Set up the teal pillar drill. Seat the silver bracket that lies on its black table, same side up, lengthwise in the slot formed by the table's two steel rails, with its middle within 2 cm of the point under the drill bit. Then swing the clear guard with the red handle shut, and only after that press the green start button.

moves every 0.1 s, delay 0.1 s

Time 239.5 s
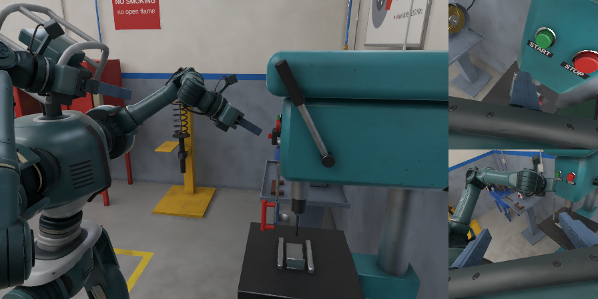C518 R440521418562533571575501434110e425560333 L523554463583554517521500402000e466528527

L501486503500503499500
hold
hold
hold
L512500498
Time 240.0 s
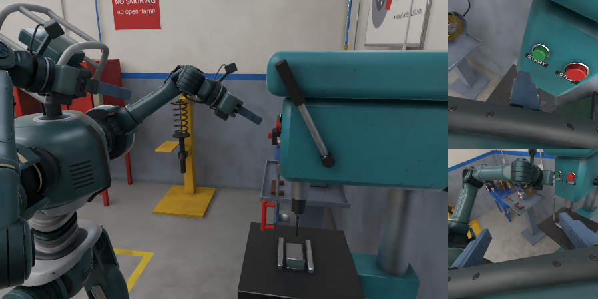C518 R440521418562533571575501434110e425560333 L523549464584553514517500401000e464526530

L523499496
L526500495
L521500495e503500491
L515499497
L511499498
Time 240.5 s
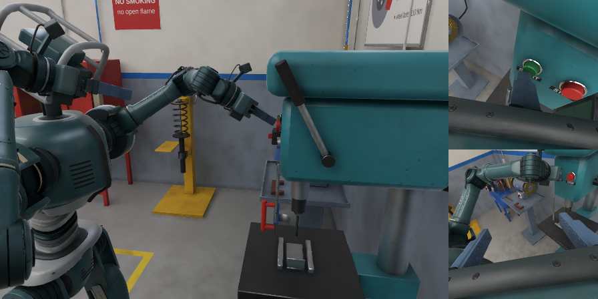C518 R440521418562533571575501434110e425559333 L533549462583553515517500401000e466527526

L507499499
L506499499
hold
hold
hold
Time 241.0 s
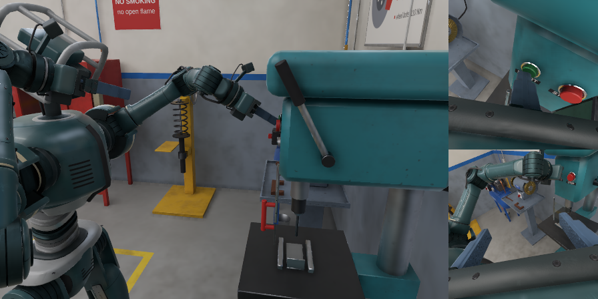C518 R439521418562533571575501434110e424560333 L534549462583554515517500401000e466527525

hold
hold
hold
hold
L504499500
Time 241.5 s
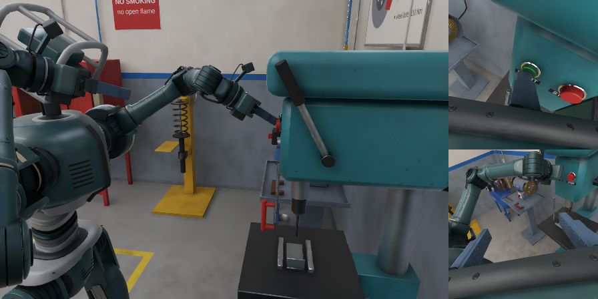C518 R439521418562533571575501434110e424559333 L534549462583554515517501401000e466527525

L493499502
L480499504500500499521
L466498506
L457497507500500500540
L454497507500500500540
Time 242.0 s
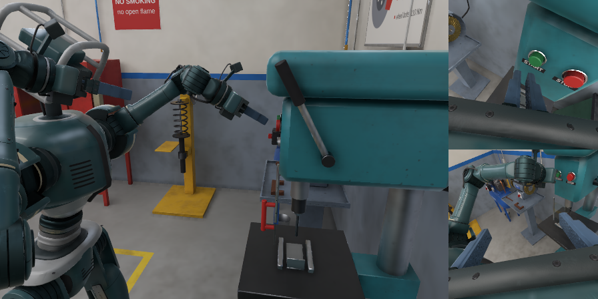C518 R440521418562533571575501434110e424560333 L524549464584553515517500401014e465526529

L455497507500500500540e489489510
L463497506500500500540
L473498505500499500534
L486500502500499501500
L496500500
